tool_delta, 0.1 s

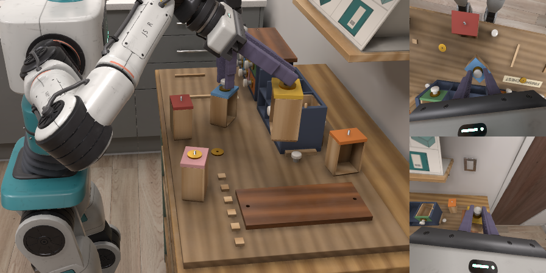R 157 378 862, 82 57 1, 0 1 -100, 24. L 65 582 1270, 0 100 0, -44 0 90, 35. Base. Camera 724, 1 51 86, 100 -2 0

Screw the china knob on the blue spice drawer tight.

R500500500500500500476 L500500500500500442500 B500500500
